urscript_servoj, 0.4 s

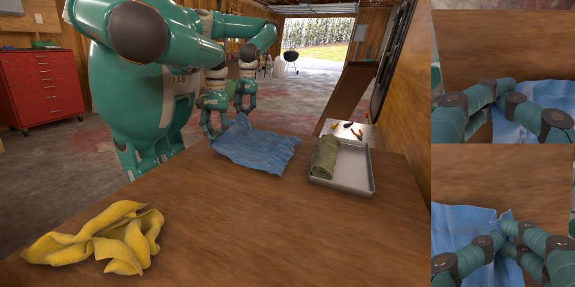R joints 82 42 -83 126 74 -82 -77, 297 -58 859, 1 0 -100, -100 1 -1, 0, tips 0 -6 145, 12 4 146, -12 2 145. L joints 76 72 -85 141 -109 74 88, 280 203 862, 2 0 -100, 100 -1 2, 0, tips 0 -2 143, 12 4 143, -12 -3 146. Torso joints 481. Base. Camera 653 -637 1138, -47 78 -41, 85 53 3
servoj([1.4381, 0.7293, -1.4488, 2.2007, 1.2974, -1.4307, -1.3445]) # right
rq_move(255) # right
set_thumb([0.000, -0.006, 0.145]) # right
set_index([0.012, 0.004, 0.146]) # right
set_middle([-0.012, 0.002, 0.145]) # right
servoj([1.3325, 1.2519, -1.4889, 2.4582, -1.9016, 1.2939, 1.5368]) # left
rq_move(255) # left
set_thumb([0.000, -0.002, 0.143]) # left
set_index([0.012, 0.004, 0.143]) # left
set_middle([-0.012, -0.003, 0.146]) # left
set_torso([0.481])
set_base([0.000, 0.000, 0.0000])

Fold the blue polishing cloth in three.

servoj([1.4128, 0.7131, -1.4697, 2.2192, 1.2750, -1.4275, -1.3141]) # right
set_thumb([0.000, 0.022, 0.127]) # right
set_index([0.012, -0.017, 0.134]) # right
set_middle([-0.012, -0.018, 0.134]) # right
servoj([1.2877, 1.2414, -1.5091, 2.4783, -1.9517, 1.2866, 1.5644]) # left
set_thumb([0.000, -0.024, 0.127]) # left
set_index([0.012, 0.019, 0.134]) # left
set_middle([-0.012, 0.019, 0.133]) # left
